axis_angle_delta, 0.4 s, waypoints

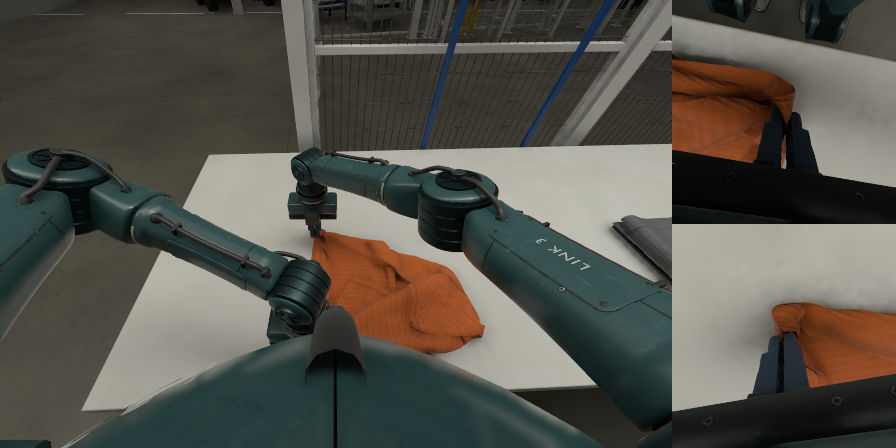R 548 54 838, 1 1 -100, 0 -100 -1, 3. L 257 43 866, 0 0 -100, 0 100 0, 6. Base. Head 0 48. Camera 108 0 1360, 67 0 -74, 0 -100 0

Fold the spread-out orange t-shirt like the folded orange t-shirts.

right position: 0.0 0.0 0.0; rotation: -0.95 -0.23 -0.22 0.1; gripper: 0.0
left position: -0.7 -0.8 0.2; rotation: -0.97 -0.07 -0.25 0.1; gripper: 0.7
head: -0.1 0.0
